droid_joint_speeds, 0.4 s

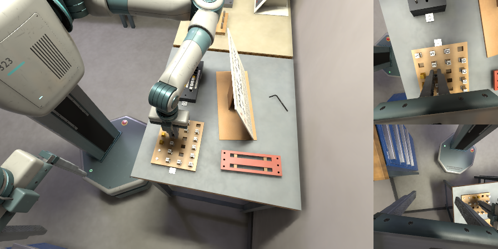R joints 101 57 -76 138 -69 101 -97, 393 -262 1073, 0 0 -100, 0 100 0, 128. L joints 83 28 -99 119 78 -82 17, 482 80 834, 0 0 -100, 97 26 0, 11. Torso joints 687. Base. Camera 701 -162 1540, -24 38 -89, 89 44 -5

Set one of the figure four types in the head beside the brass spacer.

[0.00, 0.00, 0.00, 0.00, 0.00, 0.00, 0.00, 0.00, 0.15, 0.10, 0.11, 0.13, 0.18, -0.09, 0.00, 0.95, 0.000, 0.000, 0.000, 0.000]
